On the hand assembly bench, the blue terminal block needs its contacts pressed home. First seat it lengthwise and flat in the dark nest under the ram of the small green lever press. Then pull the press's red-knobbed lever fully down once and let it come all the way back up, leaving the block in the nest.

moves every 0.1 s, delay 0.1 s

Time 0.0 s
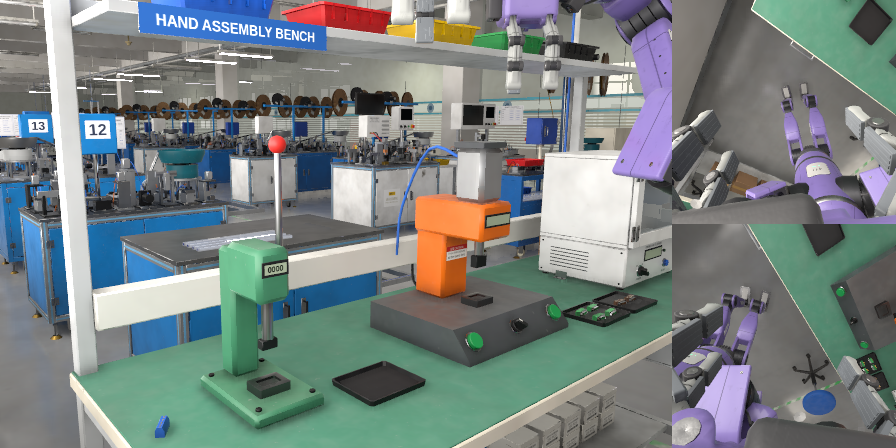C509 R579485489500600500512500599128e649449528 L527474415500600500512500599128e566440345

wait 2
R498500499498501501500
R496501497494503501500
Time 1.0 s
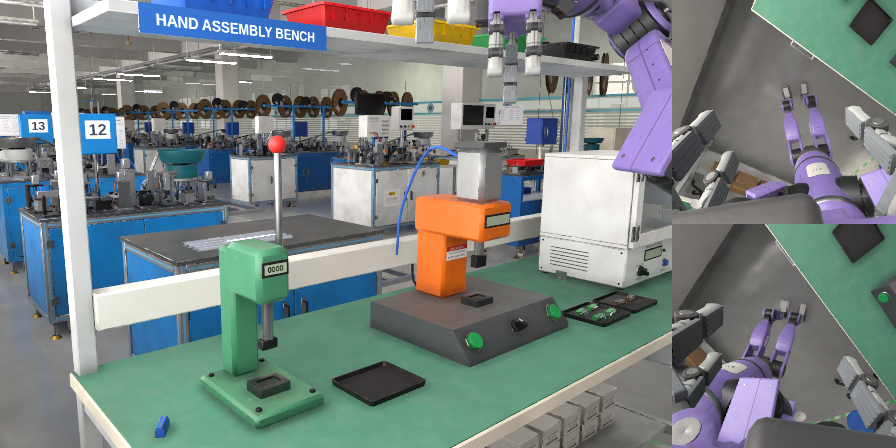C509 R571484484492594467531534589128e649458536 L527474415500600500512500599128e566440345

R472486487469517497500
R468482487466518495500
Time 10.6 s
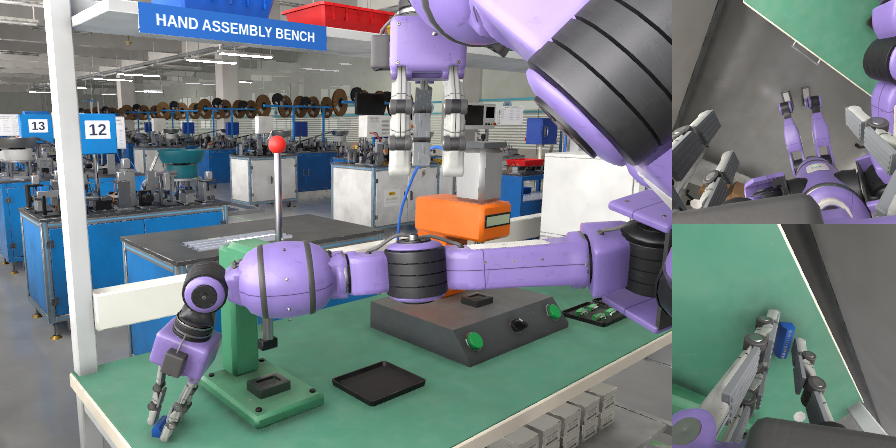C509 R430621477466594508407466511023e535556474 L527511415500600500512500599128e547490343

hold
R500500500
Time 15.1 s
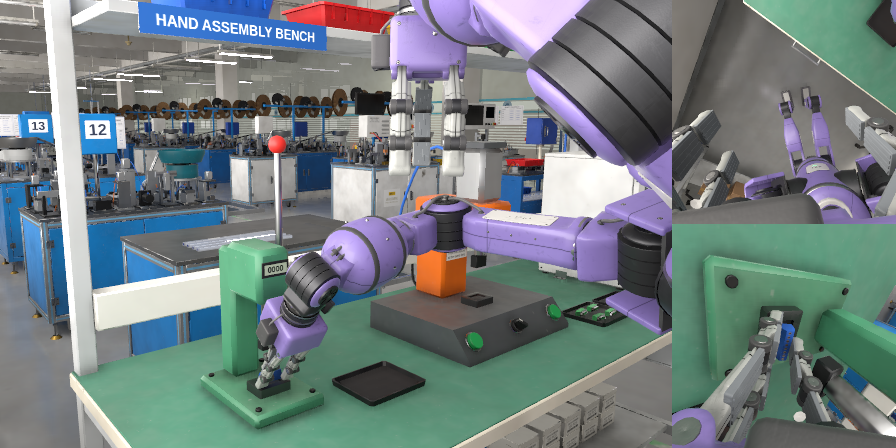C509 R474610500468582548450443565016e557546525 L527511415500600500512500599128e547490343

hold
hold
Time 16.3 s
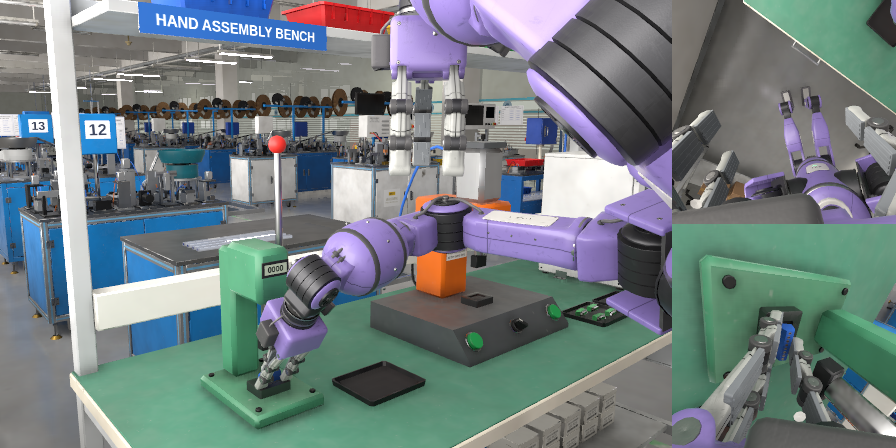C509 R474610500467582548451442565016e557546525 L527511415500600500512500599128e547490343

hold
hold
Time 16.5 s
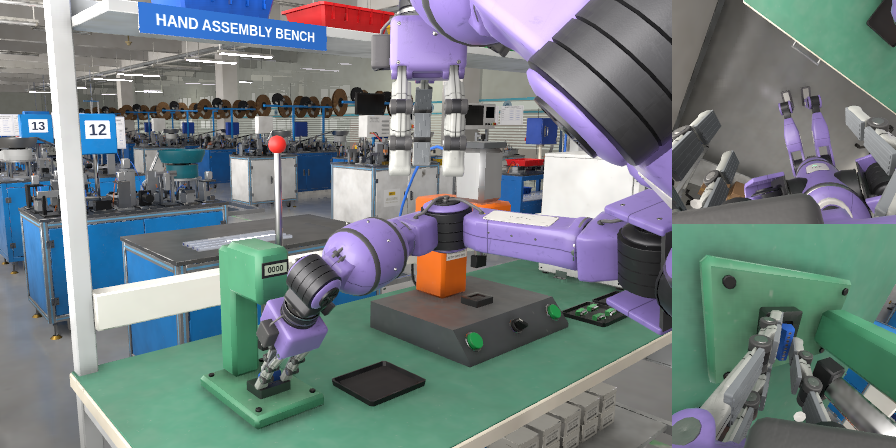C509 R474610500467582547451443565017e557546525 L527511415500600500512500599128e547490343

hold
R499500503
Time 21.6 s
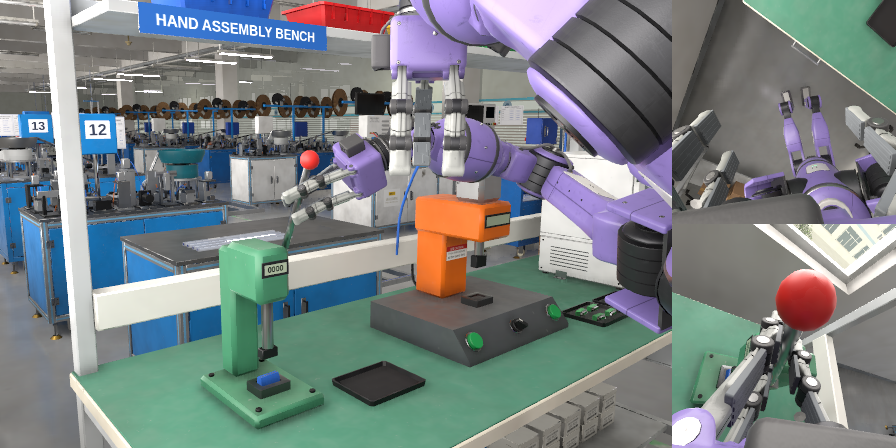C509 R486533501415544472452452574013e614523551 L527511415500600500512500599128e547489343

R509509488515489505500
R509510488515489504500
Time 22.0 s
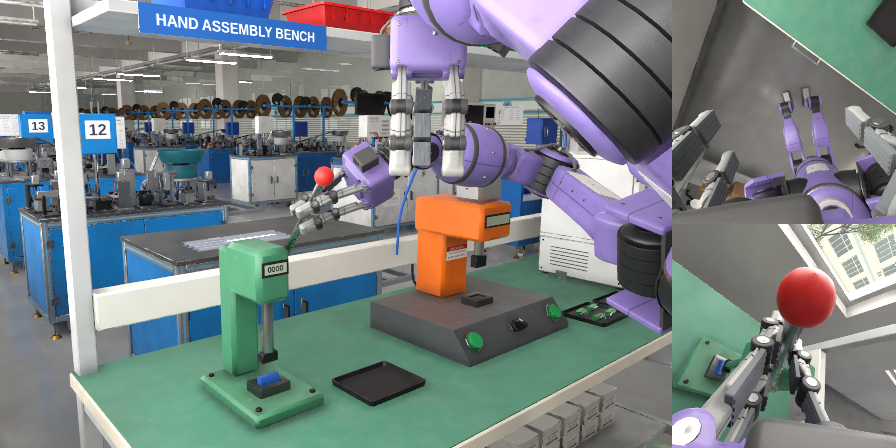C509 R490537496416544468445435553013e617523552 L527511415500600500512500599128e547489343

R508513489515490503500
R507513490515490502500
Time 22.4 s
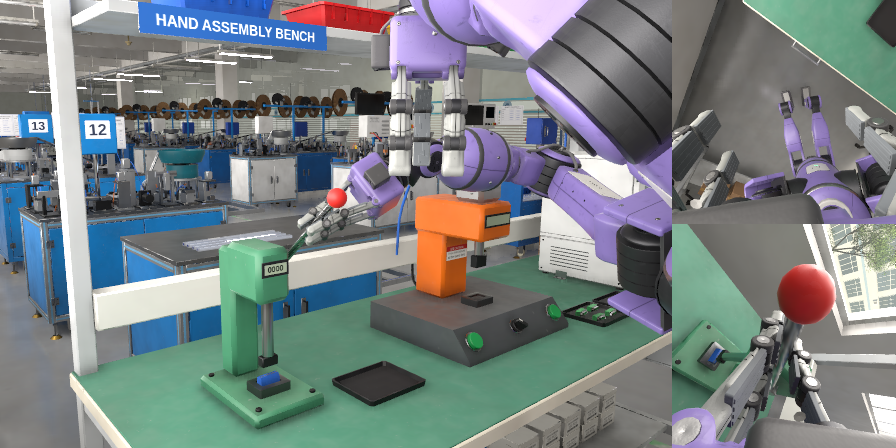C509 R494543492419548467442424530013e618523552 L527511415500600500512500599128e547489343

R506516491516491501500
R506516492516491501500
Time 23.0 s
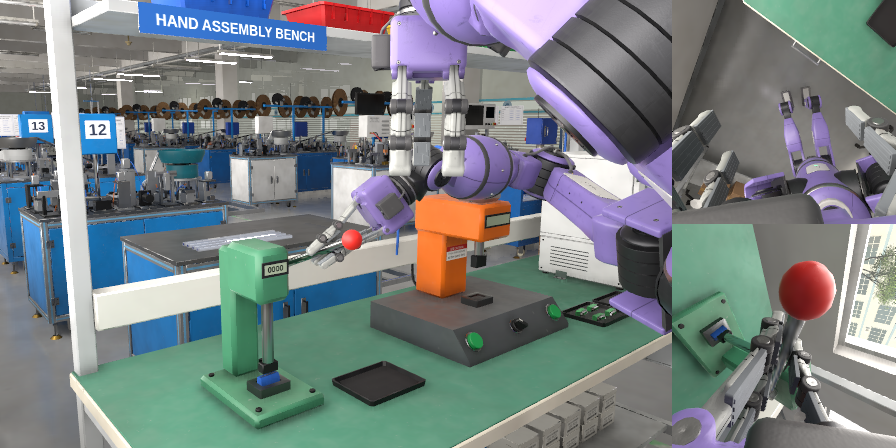C509 R497554488423558474442419490013e614524552 L527511415500600500512500599128e547489343

R502517496512496502500
R501514497508498503500
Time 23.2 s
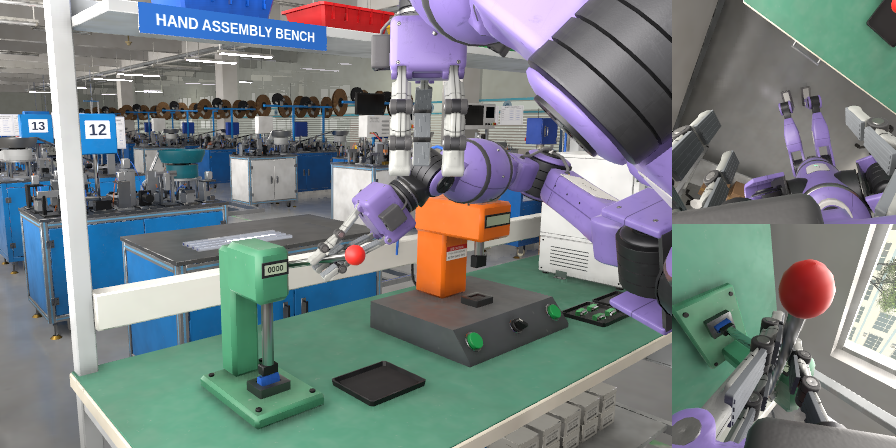C509 R498557487423559478444420481013e613525552 L528511415500600500512500599128e547489343

R501513498507499504500
R500512498506499504500
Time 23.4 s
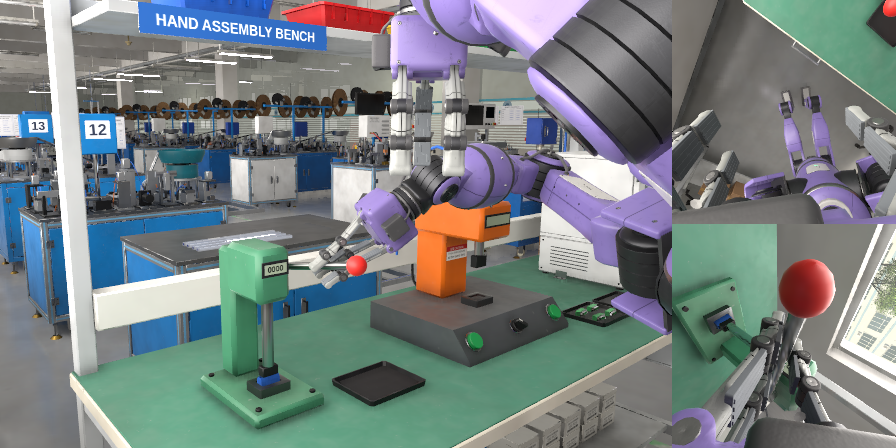C509 R498559487421557481447419478013e613525552 L528511415500600500512500599128e547489343

R501512498
R501511498504498501500
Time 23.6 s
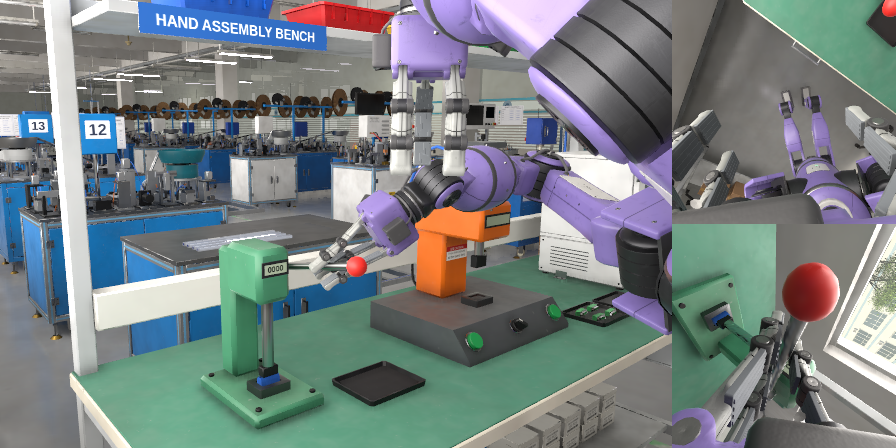C509 R498559487419556482448418476014e612525552 L528511415500600500512500599128e547489343

hold
hold
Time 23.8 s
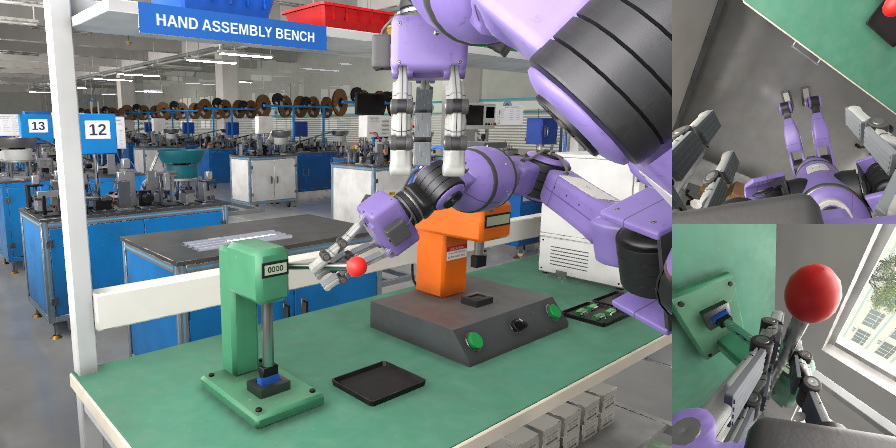C509 R498559487419556482448418476014e612525552 L528511415500600500512500599128e547490343

R500501499497498495500
R499492501491499491500
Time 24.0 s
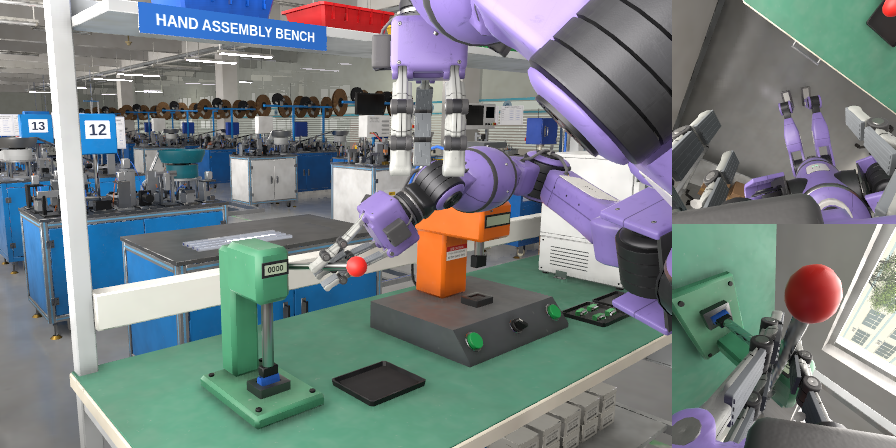C509 R498559487421559481446419477013e612525552 L528511415500600500512500599128e547490343

R498487502489500494500
R497489502489501499500
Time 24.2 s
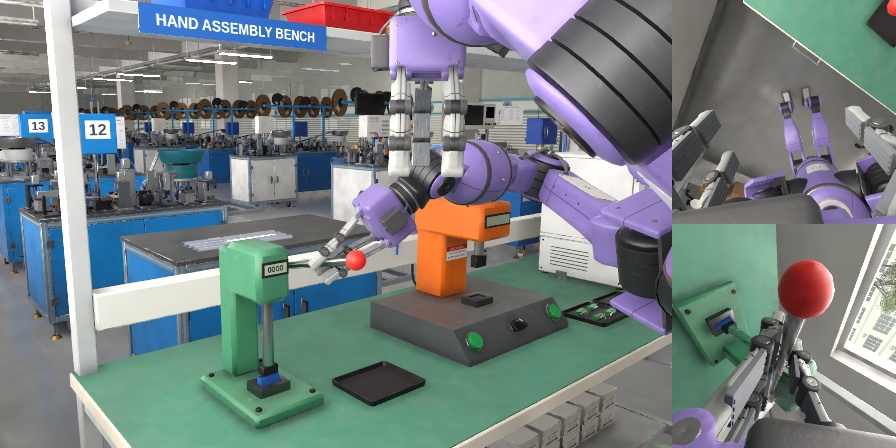C509 R498556487425561476441421484013e612525552 L527511415500600500512500599128e547490343

R497490502490503501500
R497489502490504501500
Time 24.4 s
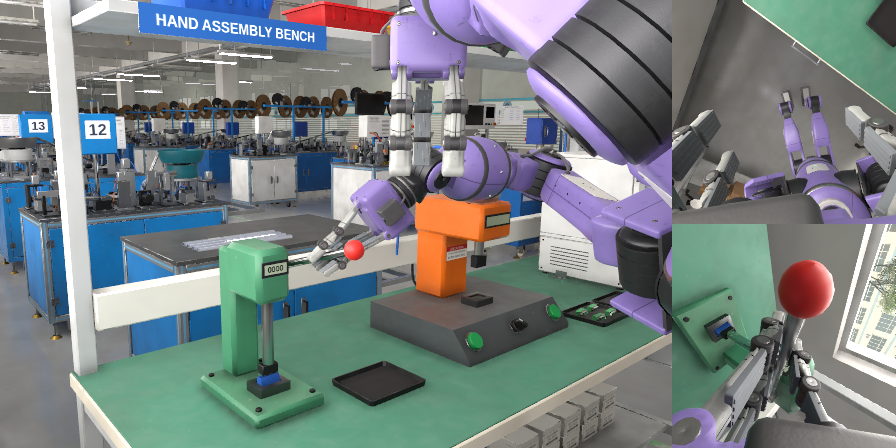C509 R497553488424559473441420491013e613524552 L528511415500600500512500599128e547490343

R496486504487505500500
R495483506484507500500
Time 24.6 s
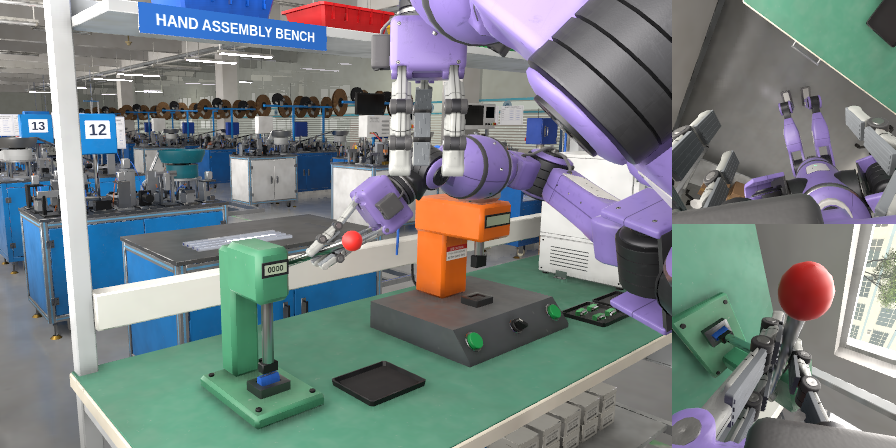C509 R496550488423556470441420501013e615524552 L527511415500600500512500599128e547489343

R494482507483508500500
R494483508483509500500
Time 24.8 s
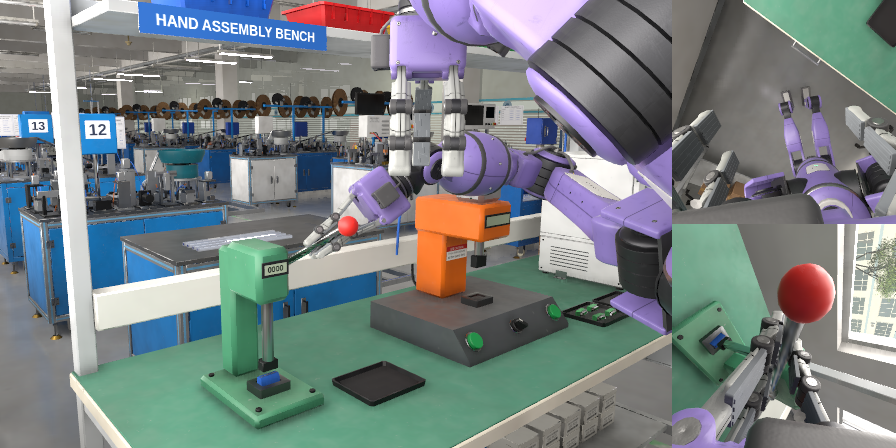C509 R495546490422553468440421515013e616524552 L527511415500600500512500599128e547489343

R493484509483509500500
R493484511483510499500
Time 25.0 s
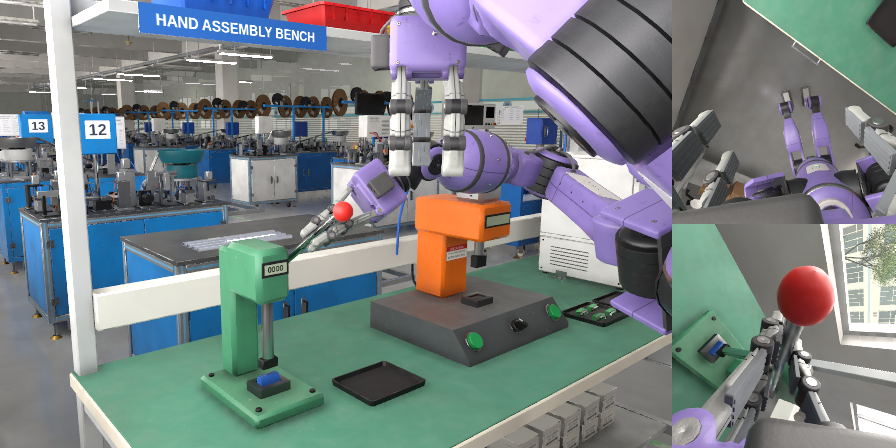C509 R493543491420549466441424528013e617523552 L527511415500600500512500599128e547489343

R493485512484511498500
R492485513484511498500
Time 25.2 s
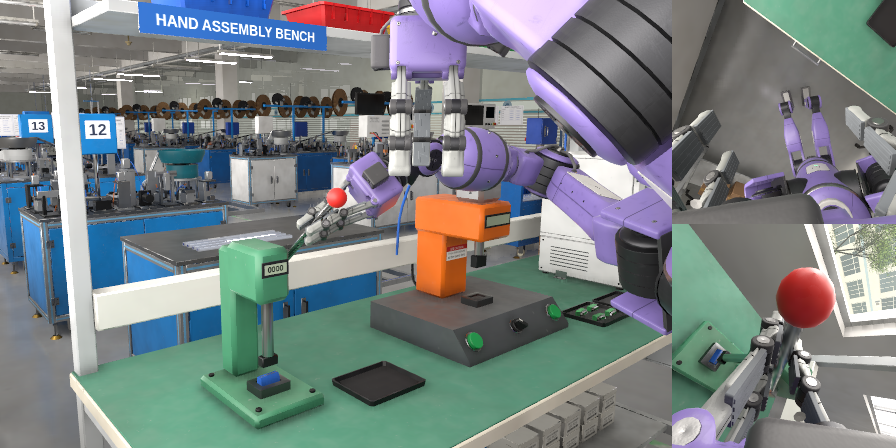C509 R492540494418547466442430542013e617523552 L527511415500600500512500599128e547489343

R492486513485511497500
R492487514485512496500
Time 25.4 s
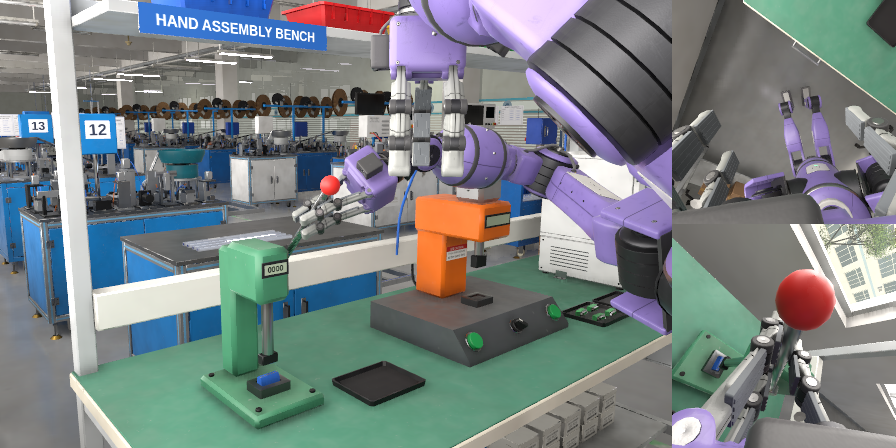C509 R490537496417545467444437554013e616523552 L527511415500600500512500599128e547489343

R492489515486513496500
R492490515486513495500
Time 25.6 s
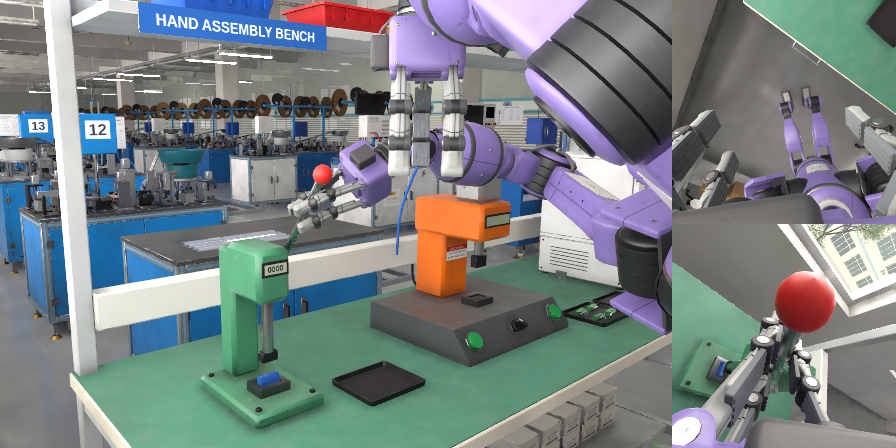C509 R487534499416545470447446565013e615524552 L527511415500600500512500599128e547489343

R491491516486513495500
R491491516487513494500
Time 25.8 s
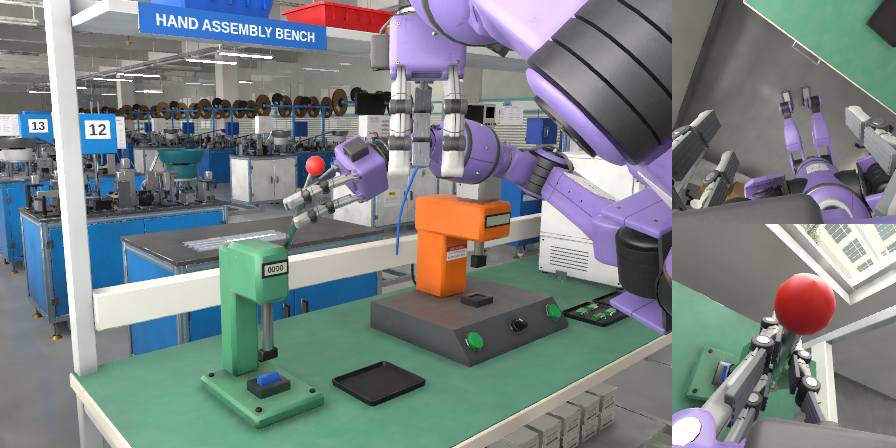C509 R485532502415545472451455575013e613524551 L527511415500600500512500599128e547489343

R491493517487513493500e491499498
R490494517487513492500e490497497
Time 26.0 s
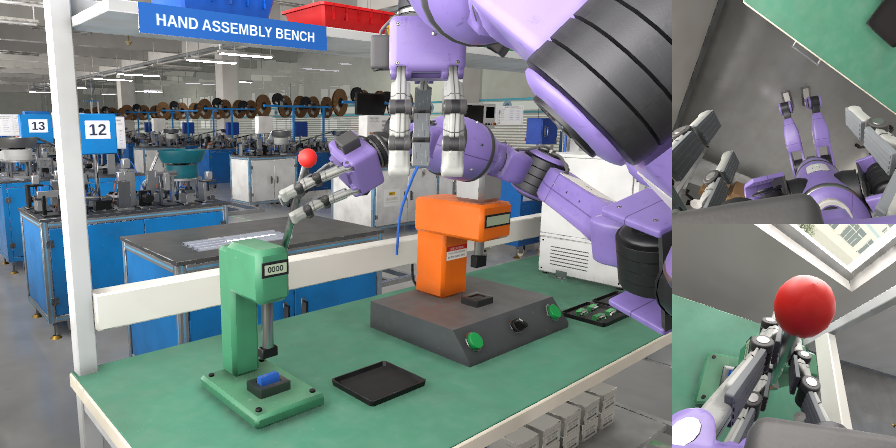C509 R483530505416547475456466583013e610524551 L527511415500600500512500599128e547490343

R489495519487510491500
R489496520487506490500
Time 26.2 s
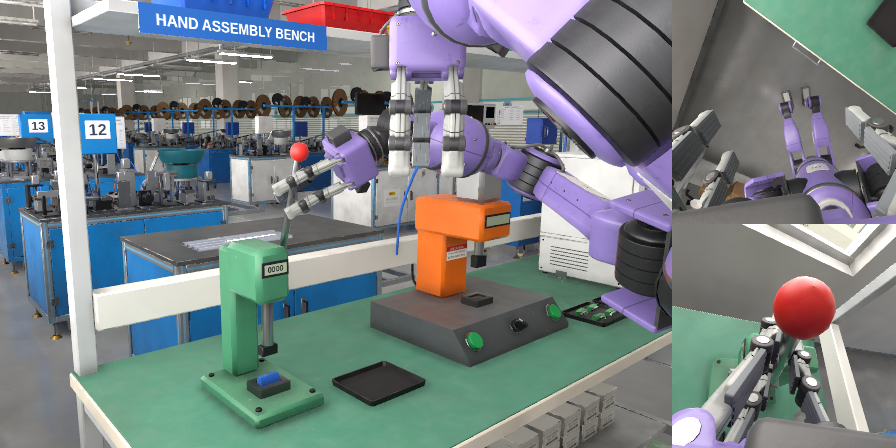C509 R480529508417551476460477589013e607524550 L527511415500600500512500599128e547490344

R488497521487504489500
R488499520487502489519
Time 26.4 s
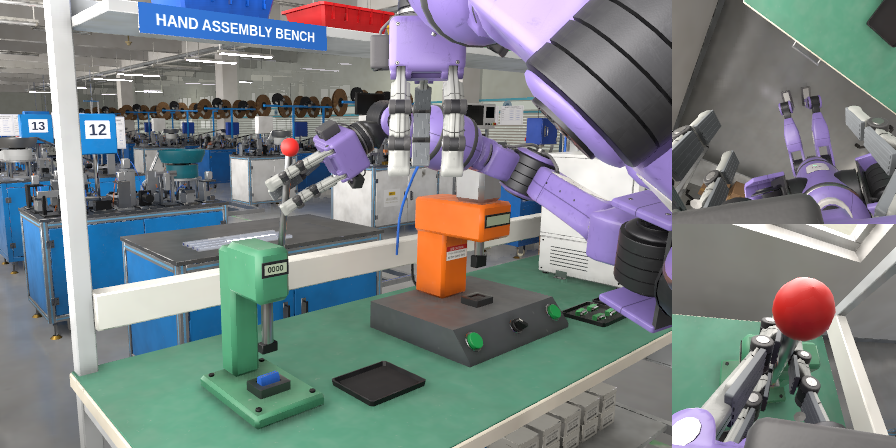C509 R477528512421555471460491591013e602524549 L527511415500600500512500599128e547490343

R493500514492502494500
hold
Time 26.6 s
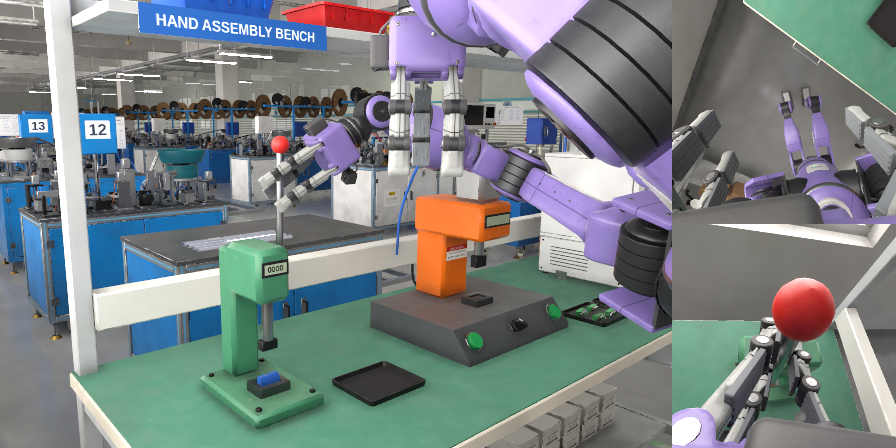C509 R475528515425557467460500592013e599524548 L527511415500600500512500599128e547490343

hold
R502500502501501501500
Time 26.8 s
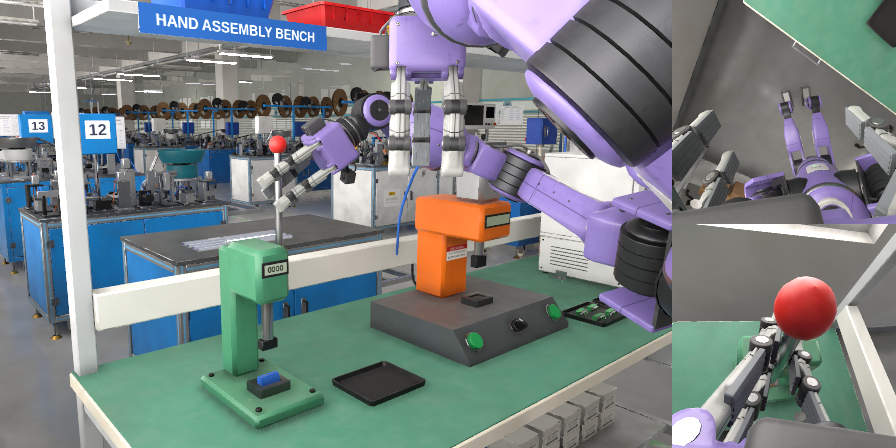C509 R475528515424557468461500592025e599524548 L527511415500600500512500599128e547490343

hold
hold
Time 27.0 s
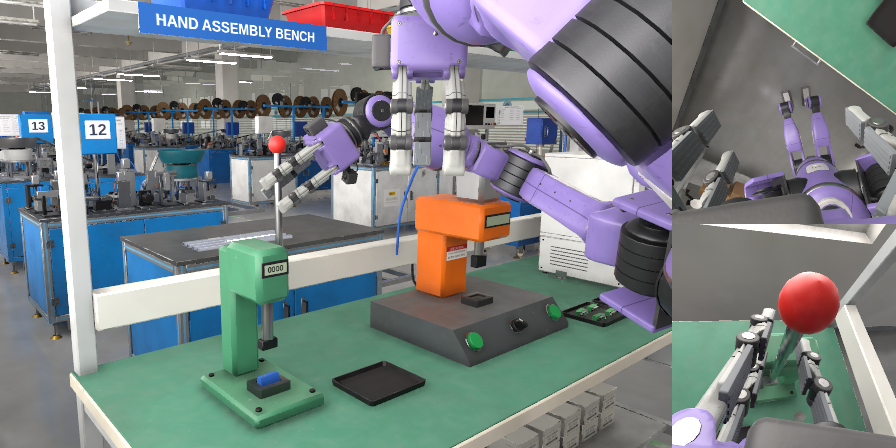C509 R475528516424557468461499592032e599524548 L527511415500600500512500599128e547490344

hold
hold
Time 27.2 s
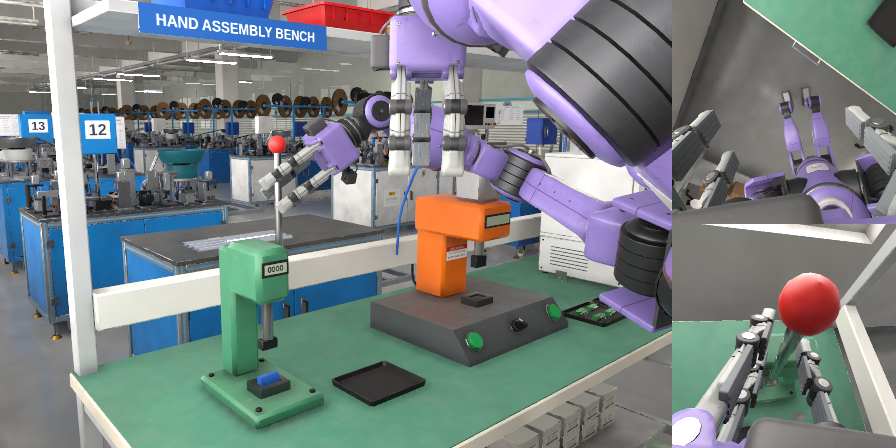C509 R475528516424557469461499592032e599524548 L527511415500600500512500599128e547490344

R511495505500500500518
R522489509
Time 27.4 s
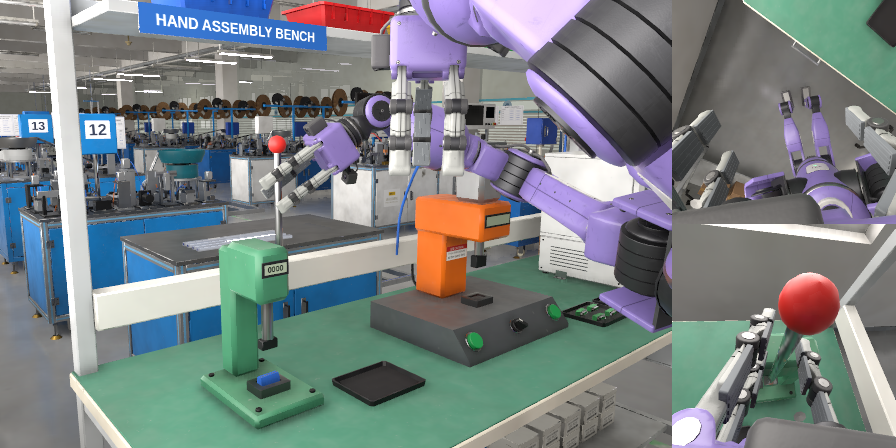C509 R477527516424557469461499592032e601524549 L527511415500600500512500599128e547490344

R530485513
R534484514
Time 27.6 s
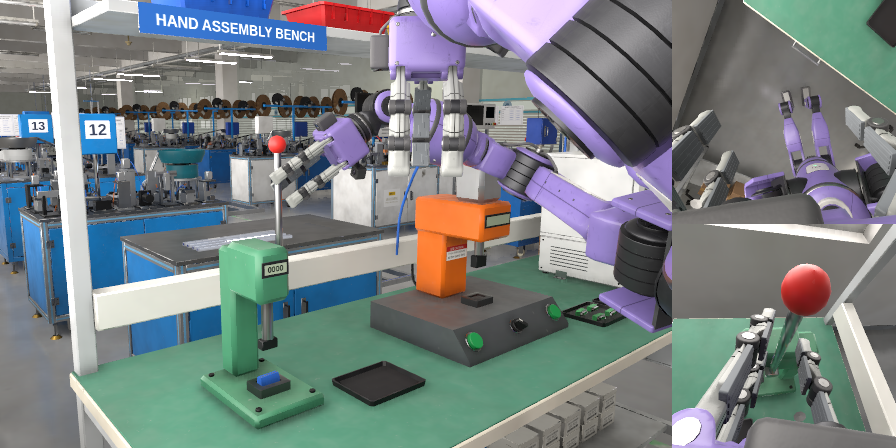C509 R483524519424557469461499592032e607523550 L527511415500600500512500599128e547490343

R534484515
R531485514
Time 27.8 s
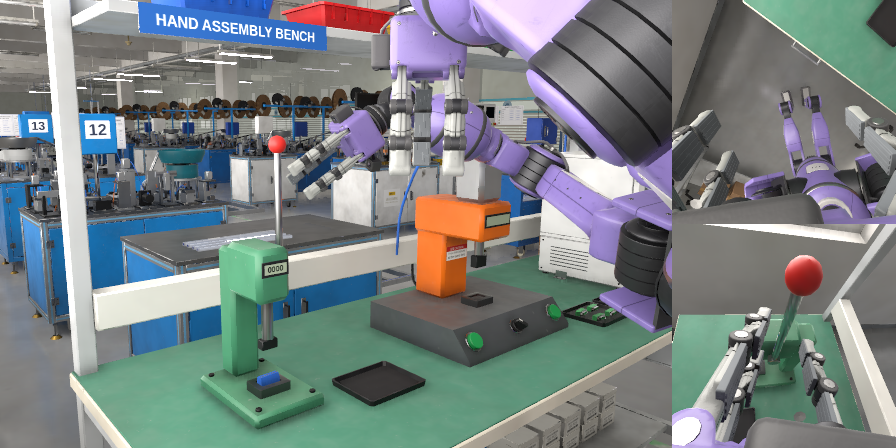C509 R491521522424557469462499592050e614522551 L527511415500600500512500599128e547490343

R519491508
hold
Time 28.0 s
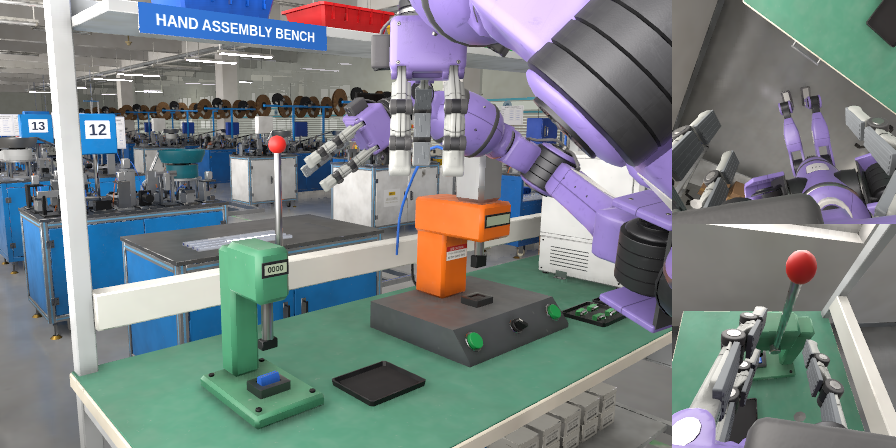C509 R496518524424557469461499592050e618522551 L528511415500600500512500599128e547490343

hold
hold
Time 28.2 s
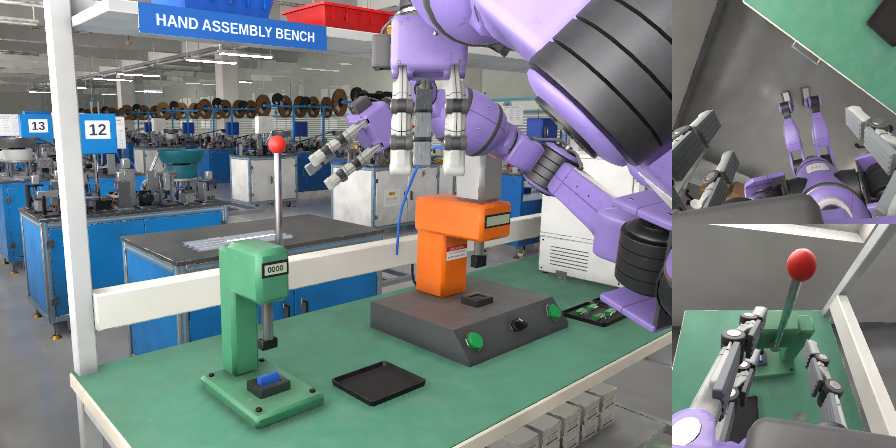C509 R496518524424557469461499592050e618522551 L527511415500600500512500599128e547490343

R500500500
R501499500
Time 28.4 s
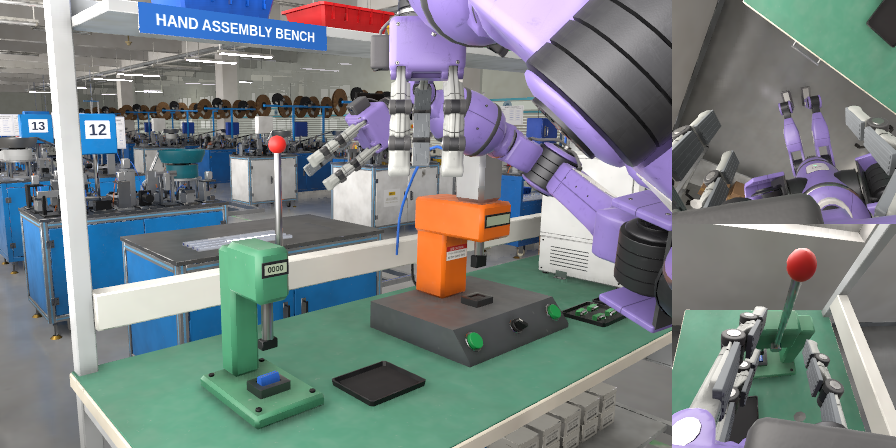C509 R496518524424557469461499592050e618522551 L527511415500600500512500599128e547490344

R501499500
R501499500
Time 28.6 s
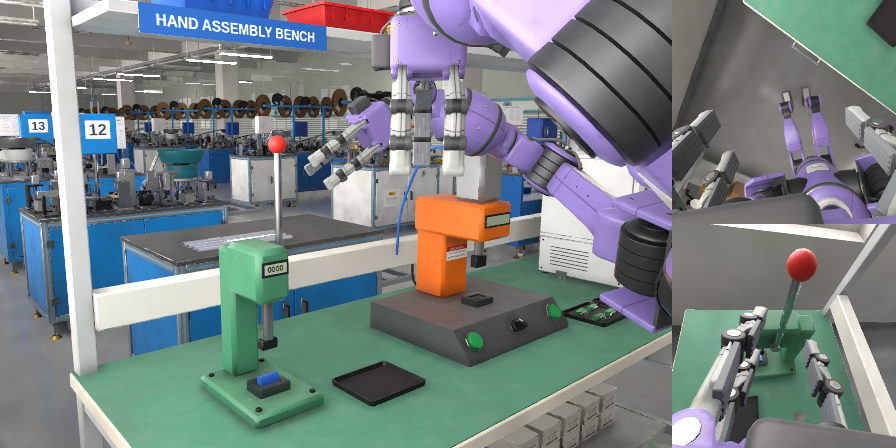C509 R496518524424557469461499592050e618522551 L527511415500600500512500599128e547490344

hold
hold
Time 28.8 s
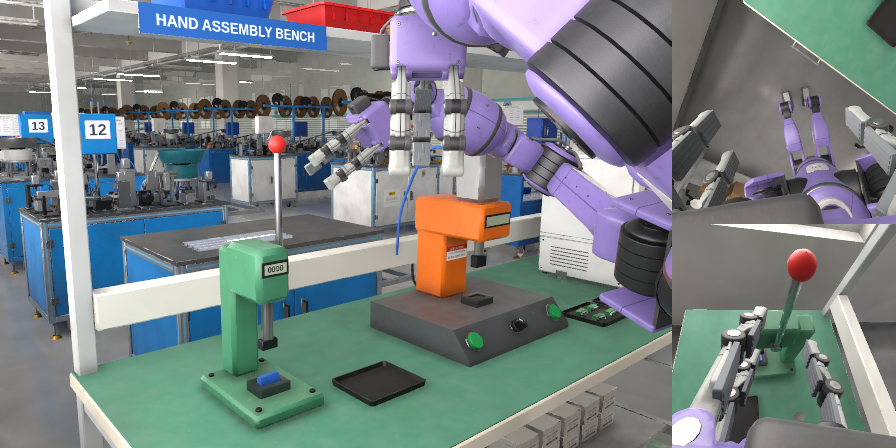C509 R496518524424557469461499592050e618522551 L527511415500600500512500599128e547490343

hold
hold
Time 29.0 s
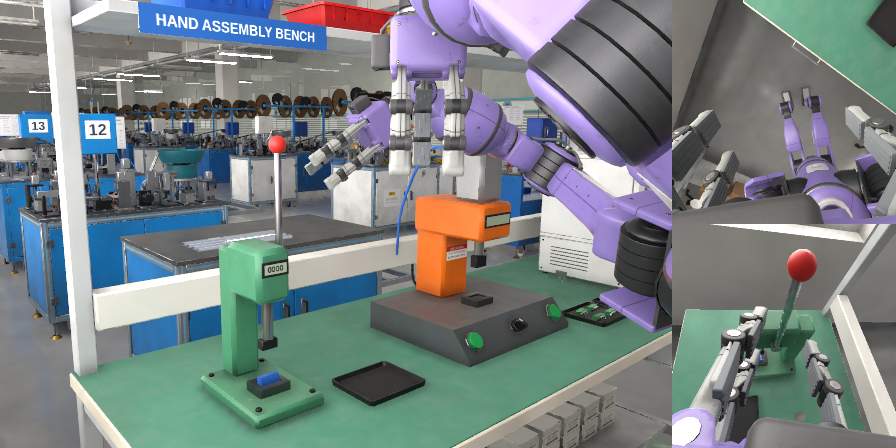C509 R497518524424557469461499592050e618522551 L527511415500600500512500599128e547490343

hold
hold
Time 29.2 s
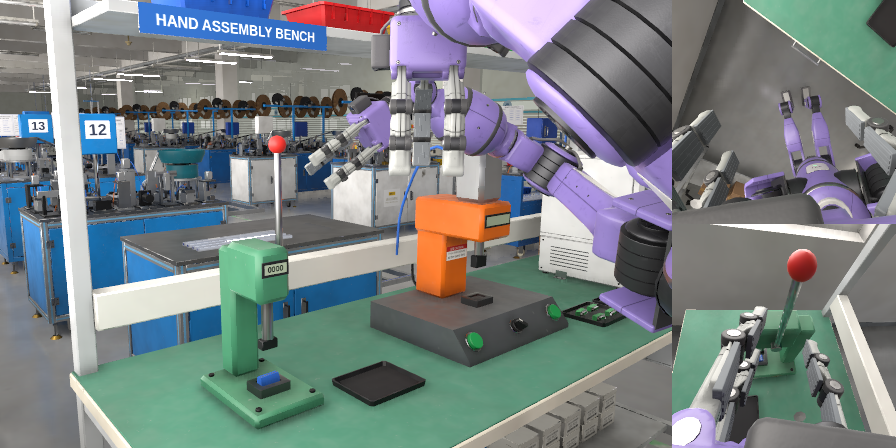C509 R496518524424557469461499592050e618522551 L527511415500600500512500599128e547490343

done
